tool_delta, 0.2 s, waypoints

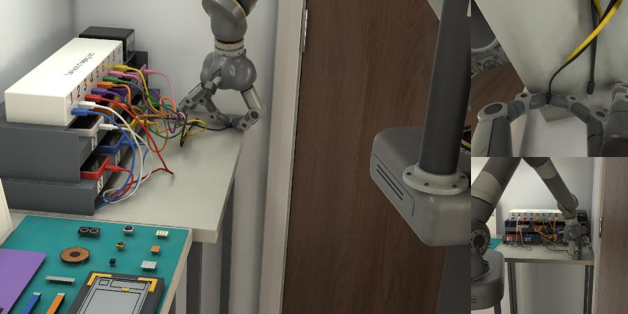R 11 559 1494, 4 98 21, -90 -6 44, 6, tips 0 -18 158, 30 116 164, 0 12 159, -30 111 167. Base. Camera 1415, 2 39 92, 100 -4 0

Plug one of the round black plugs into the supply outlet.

R505500500501500503499t500500500i500499500m500500500r500500500 B500500500
